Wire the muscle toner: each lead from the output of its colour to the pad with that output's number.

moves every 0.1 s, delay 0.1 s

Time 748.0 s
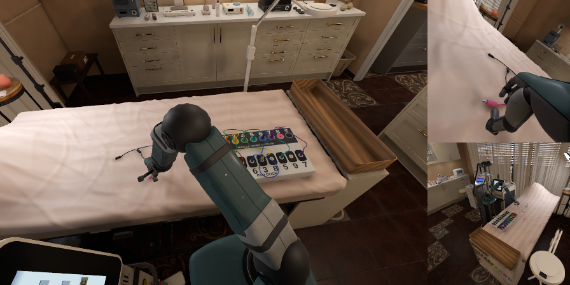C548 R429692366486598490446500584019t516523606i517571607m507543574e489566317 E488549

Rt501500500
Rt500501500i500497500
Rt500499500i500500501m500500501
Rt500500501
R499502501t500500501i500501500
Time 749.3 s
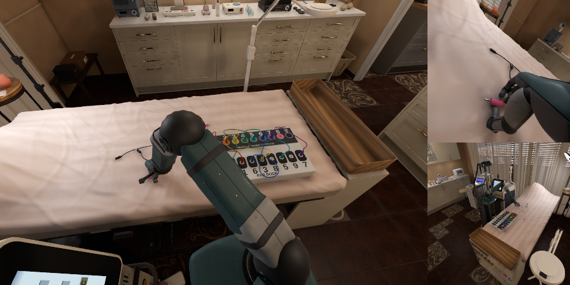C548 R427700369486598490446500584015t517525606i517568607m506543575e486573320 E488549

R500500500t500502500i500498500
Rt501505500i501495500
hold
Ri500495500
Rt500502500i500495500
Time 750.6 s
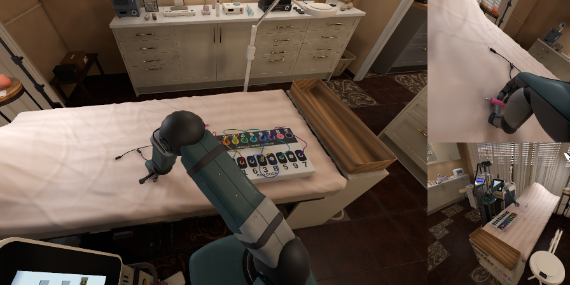C548 R427701369486598490446500584003t517532606i518557608m506543574e486573320 E488549

Rt501508497i502492496m500500497
Rt501508497m500500497
Rm500500497
Rm500500497
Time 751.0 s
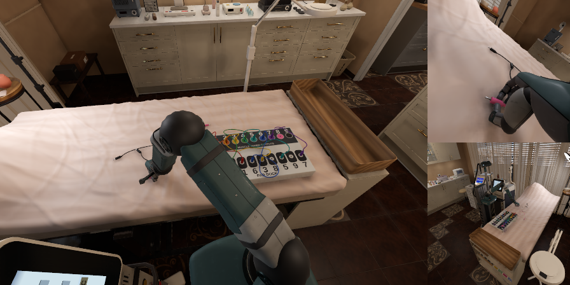C548 R427701369486598490446500584001t518534606i520556607m506543570e486573320 E488549

Rm500500497
hold
Rt500509496i500492496m500500497
R500494500t502515491i502486491m500501498
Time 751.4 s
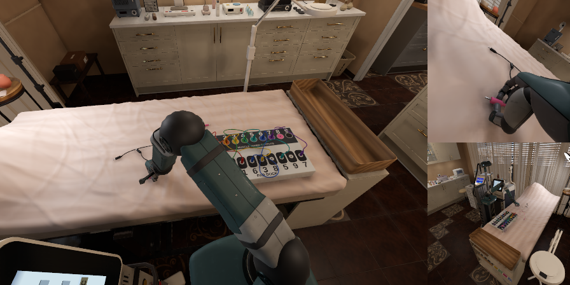C548 R427701369486598490446500584001t518534606i520556607m506543566e486573320 E488549

R500485500t503522486i504480486
R501474500501499500500m500501498
R501465500501498499500t503522486i505479486
R502458504501498498500t502522486
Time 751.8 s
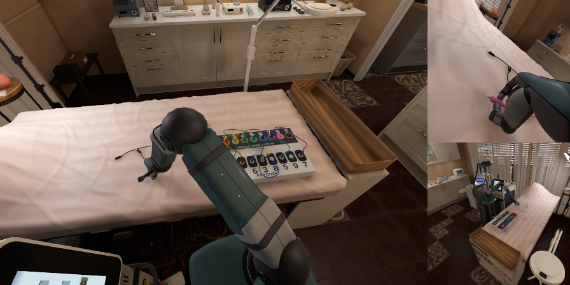C548 R428695369486599491445500584000t519535605i519556607m506544564e488569318 E488549

R505455510501499498500i505479485
R511456519502500498500
R515459527502502498500
R518463532501503498500
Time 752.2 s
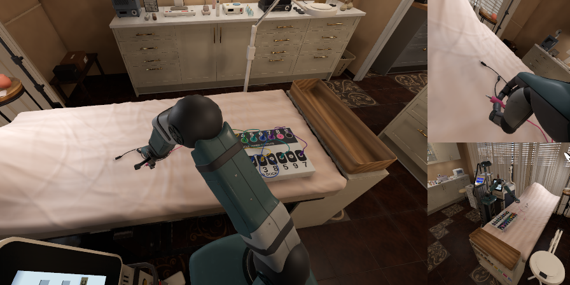C548 R430676373488599493444499583000t519535606i519555608m506545563e495558314 E488549

R519466535501504498500
R520467537501504498500
R521468537501504498500
R521467537501504498500
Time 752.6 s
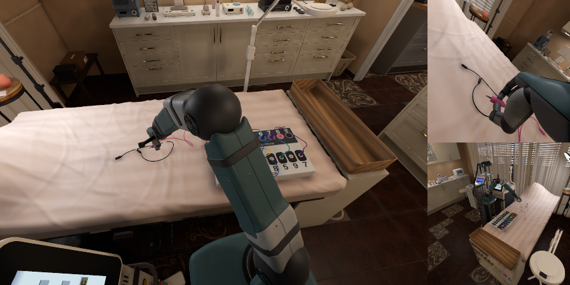C548 R439659390491600496450499586000t519535606i519555608m506545563e505553314 E488549

R521467537501504498500
R521467537501504498500
R521468537501503498500
R521468536501503498500
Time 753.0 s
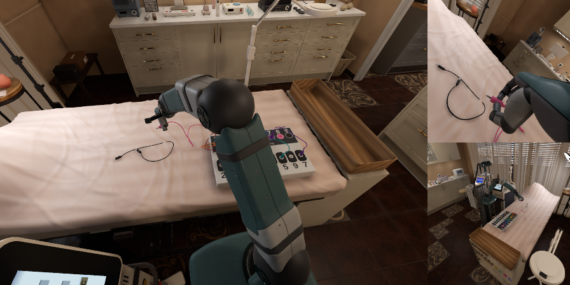C548 R447646403494600497454500589000t519535606i519555608m506545563e508552316 E488549

R521468536501503498500
R521468536501503498500
R521467537502503498500
R520466535503502499500
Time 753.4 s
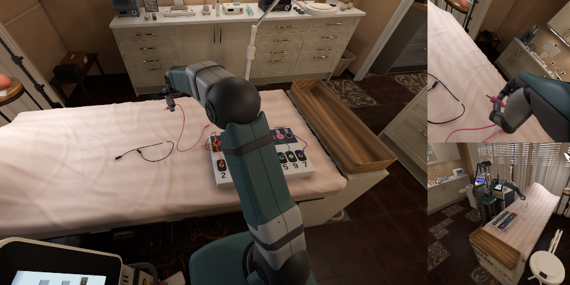C548 R455633419497600498458500591000t519535606i519555608m506545563e512554320 E488549

R520465533503502499500
R520462530506502501500
R518459526509503502500
R517455520512503504500
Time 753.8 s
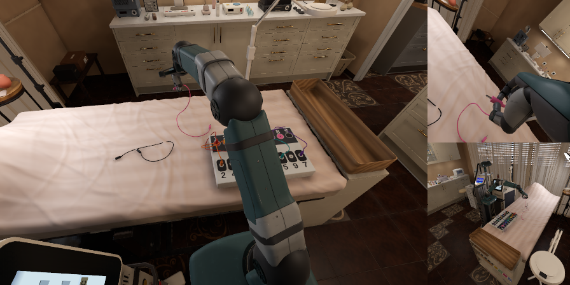C548 R463617433498600504461496592000t519535606i519555608m506545563e514558325 E488549

R516453516514503505500
R515453512516502505500
R514453511517502506500
R514453510517503506500
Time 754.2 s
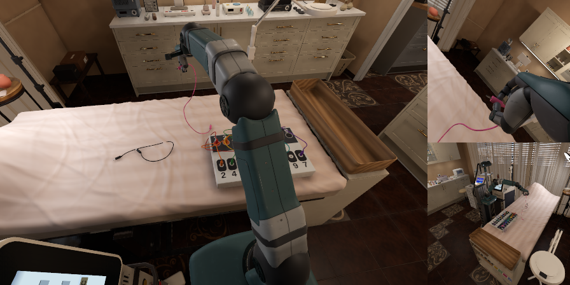C548 R470597442491597524466475591000t519535606i519555608m506545563e519553322 E488549

R514453509517503506500
R513454509517502506500
R512455509516502505500
R509458507511502504500
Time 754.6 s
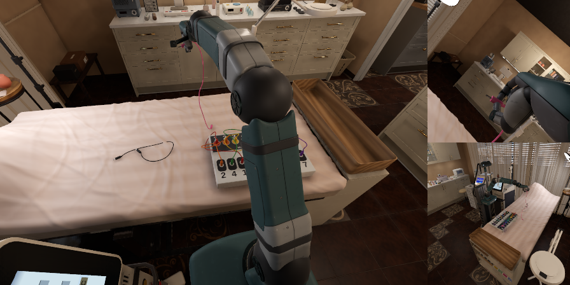C548 R475576447484587547473450582000t519535606i519555608m506545563e523547316 E488549

R504462503505501502500
R501465501
R500467500
R500469500
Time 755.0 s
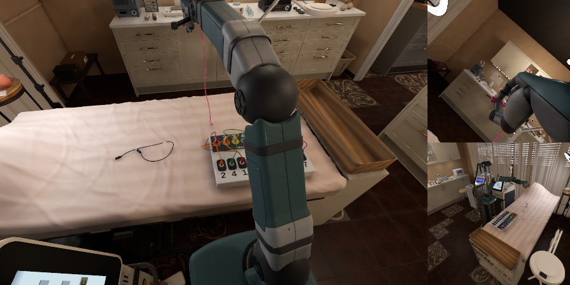C548 R477559449482581556476441577000t519536606i519555608m506545563e524546315 E488549

R500469500
R500470500
R500472500
R492476492501498500500
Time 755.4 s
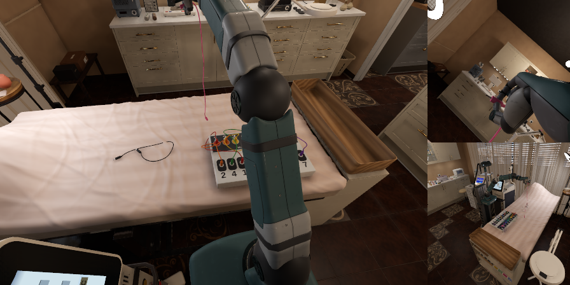C548 R477545449482581556476441577000t519536606i519555608m506545563e523549319 E488549

R481480481501496500500
R482487481
R491494491500498500500
hold
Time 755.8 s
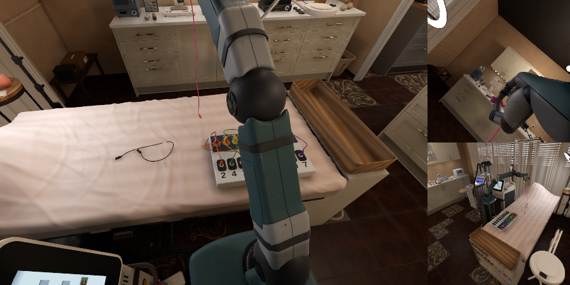C548 R472536443480580556473440576000t519536606i519555608m506545563e521549318 E488549

hold
hold
hold
hold
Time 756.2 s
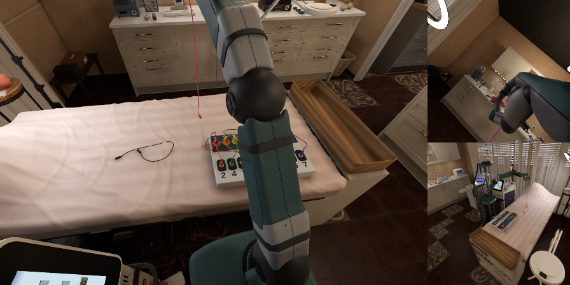C548 R471536443480580556472441576000t519536606i519555608m506545563e521549318 E488549

Rt501522486i505479483
hold
hold
hold
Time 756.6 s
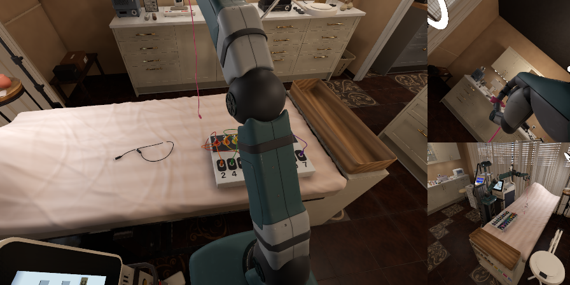C548 R471537443480580556473441576000t518536606i519555608m506545563e521549318 E488549

hold
hold
hold
hold
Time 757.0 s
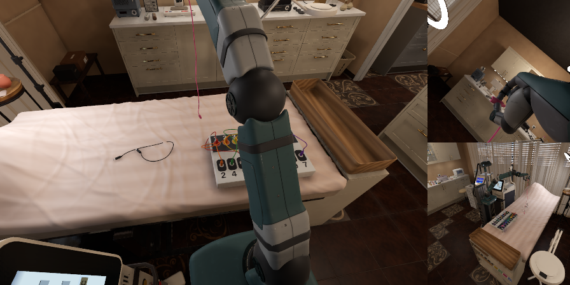C548 R471537443480580556473441576000t518536606i519555608m506545563e521549318 E488549

hold
hold
hold
hold
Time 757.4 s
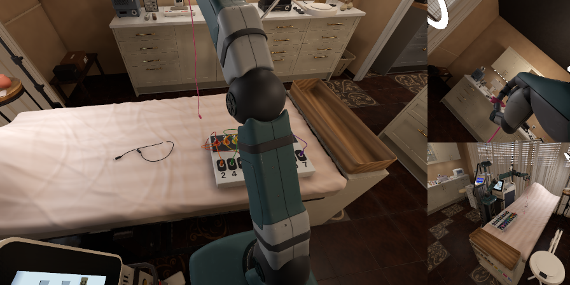C548 R471537443480580556473441576000t518536606i519555608m506545563e521549318 E488549

hold
hold
hold
R501508502499500499500
R502517504497500497500
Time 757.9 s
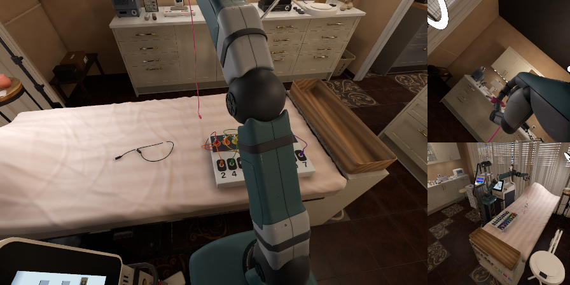C548 R471537443480581556472441576000t518536606i519555608m506545563e521549318 E488549

R503527507496500495500
R505534509495499494500
R513537509493500492500
R523537509491501490500
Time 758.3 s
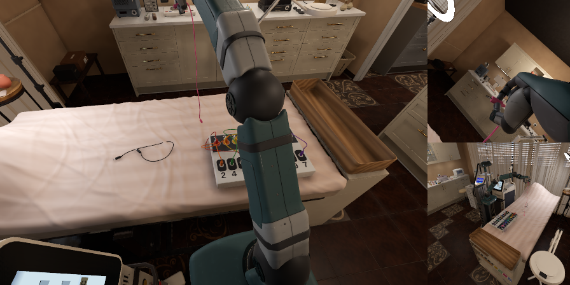C548 R473548445485585551468447579000t518536606i519555608m506545563e521550319 E488549

R533535509491501489500
R539530509492502490500
R542528508493502490500
R542528507493501490500
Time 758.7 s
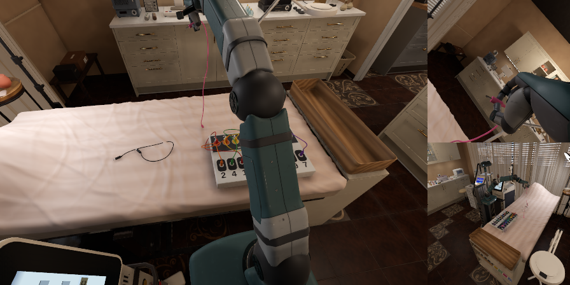C548 R486563449499592540463462585000t518536606i519555608m506545563e523553324 E488549

R541531507494501490500
R540532508495500491500
R538535507495499490500
R535538506495498490500
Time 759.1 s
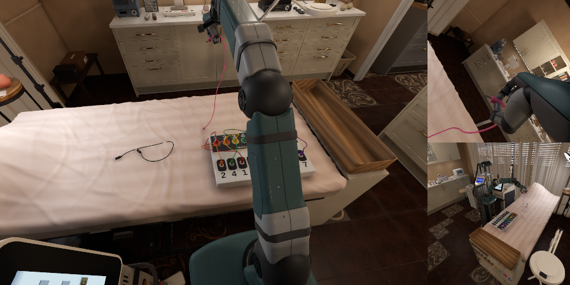C548 R504576452512594532459475588000t518536606i519555608m506545563e528555326 E488549

R533539506496498491500
R531540506497497491500
R530542505498497491500
R529543505498496491500
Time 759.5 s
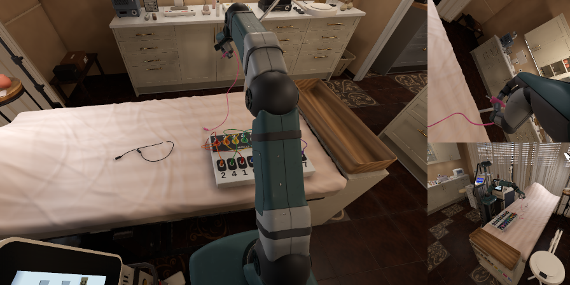C548 R518593454525593527454487588000t518536606i519555608m506545563e532557329 E488549

R530541503498496491500
R531541502499497492500t502521487
R533540499500498492500
R534539497501498493500
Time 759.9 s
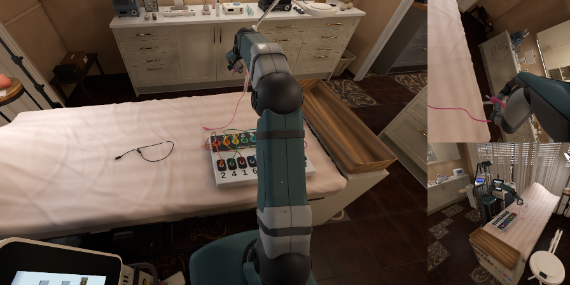C548 R531612456535590526448495585000t518536606i519555608m506545563e535558331 E488549

R537536494501499493500
R538534492501499493500
R539533490502500494500
R540531488503502495500
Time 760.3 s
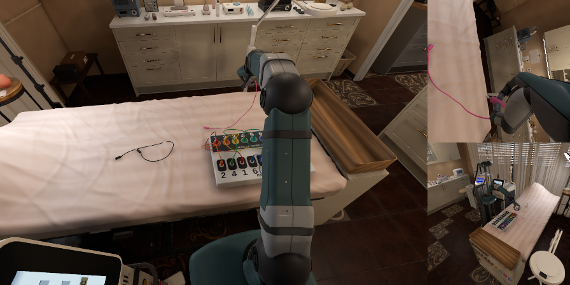C548 R547628454544585528445500584000t518536606i519555608m506545563e540558331 E488549

R540530487503502495500
R541529486503502495500
R541530486503503495500
R541530486503503495500
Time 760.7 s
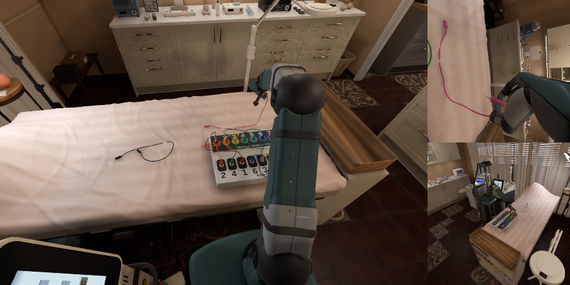C548 R564641448551580531448500585000t518536606i519555608m506545563e546558330 E488549

R541530486503503495500
R541530485503503495500
R540530483503503494500
R537531479502503494500
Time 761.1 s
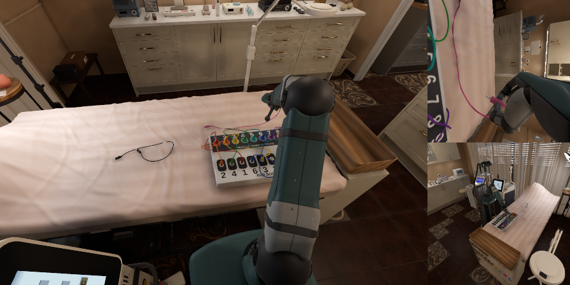C548 R581654442558575532452500588000t518536606i519555608m506545563e552561332 E488549

R530529474503502494500
R524528469503502494500
R516524468503501494500
R508521472502500495500
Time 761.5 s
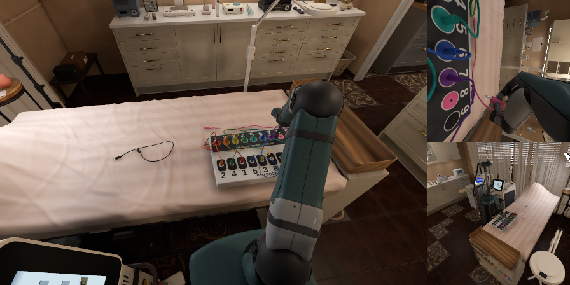C548 R595666432565568533455500589000t518536606i519555608m506545563e558563332 E488549

R504518483
R502516493500500499500
R501510498
hold
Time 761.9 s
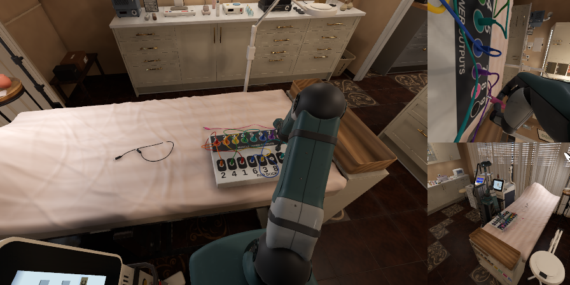C548 R597674424568564534455500589000t518536606i519555608m506545563e560565333 E488549

hold
R500500500
hold
R501504502
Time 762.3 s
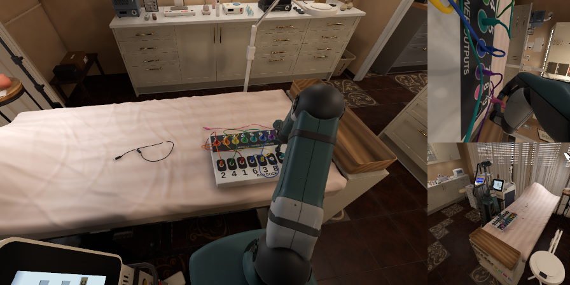C548 R597675424568564534455500589000t518536606i519555608m506545563e560566334 E488549

R501510505
R501513507
R502513508
R502510507501500500500
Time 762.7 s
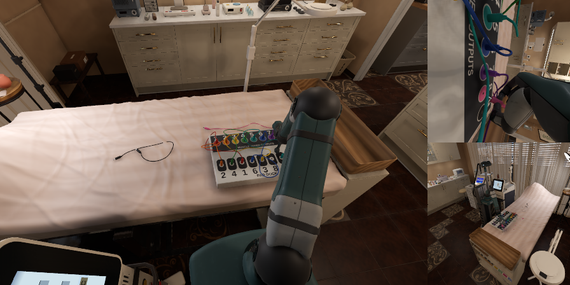C548 R598680426568564534455500589000t518536606i519555608m506545563e561569336 E488549

R502507506t503523485i505478484
R502504504
hold
R500501500
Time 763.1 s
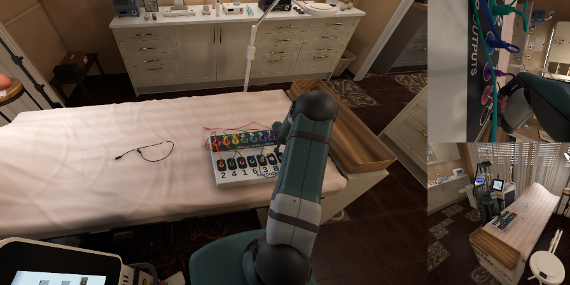C548 R599682428568564535455500589000t518536606i519555608m506545563e562573338 E488549

hold
hold
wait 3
R501502501t502520488i504481487m500501499
R500503501t502516491i503484490
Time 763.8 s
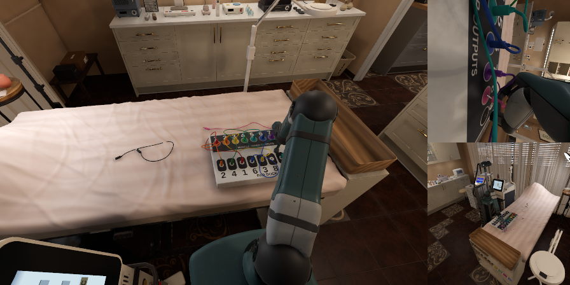C548 R598682428568564535455500589000t518536606i519556608m506545563e562573338 E488549

R498502499t501512494i502488493
R496500497t501509496i502490495
R494499495499499500500t501508497i501491495
R493499493t501507497i499492495
